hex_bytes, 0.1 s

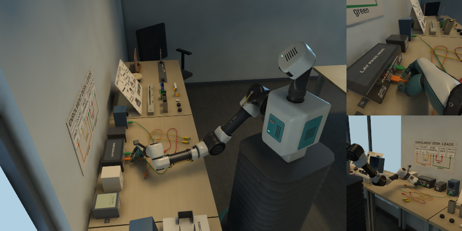R -245 1015 1034, -64 77 -6, -9 0 100, 13, tips 15 27 125, 15 67 125, 6 44 71, -10 41 64, -21 39 59. Base. Camera 1048, -1 58 82, 100 1 0

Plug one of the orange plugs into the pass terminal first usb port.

80080380A800800800DE18008008008008008008008008008007F380A800800800800800800
